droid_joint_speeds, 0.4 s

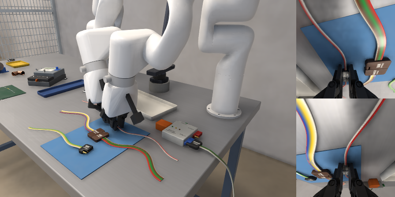R joints 84 21 -31 135 77 18 89, 376 37 32, 11 38 -92, -96 27 0, 16. L joints -24 17 53 145 1 22 101, 391 91 31, -7 -23 -97, 96 -28 0, 16. Camera 809 504 356, -75 -53 -39, -58 82 0

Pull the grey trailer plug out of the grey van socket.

[0.04, -0.06, -0.04, 0.04, -0.13, -0.01, 0.10, 0.99, -0.06, -0.07, 0.07, -0.01, 0.06, 0.08, -0.03, 1.00]
